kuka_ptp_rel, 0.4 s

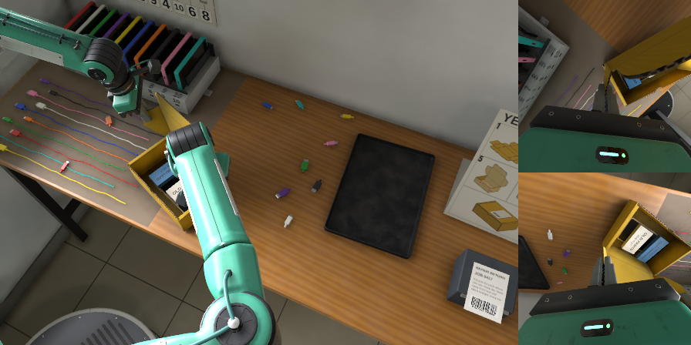R joints 95 26 -99 93 -93 73 28, 642 -56 169, 17 11 -98, -64 77 -3, 2. L joints 113 38 -124 98 101 -58 13, 646 206 169, 17 -11 -98, -64 -77 -3, 2. Torso joints 651. Base. Camera 398 -524 1044, 33 39 -86, 72 -69 -4

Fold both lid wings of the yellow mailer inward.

R: PTP_REL {A1 0.46, A2 -2.85, A3 -3.13, A4 9.95, A5 -17.41, A6 1.81, A7 49.84}
R: GRIP(0.2)
L: PTP_REL {A1 -3.24, A2 0.90, A3 3.61, A4 12.85, A5 -26.89, A6 -2.55, A7 56.53}
L: GRIP(0.5)
SET_torso({t1 -1.1})
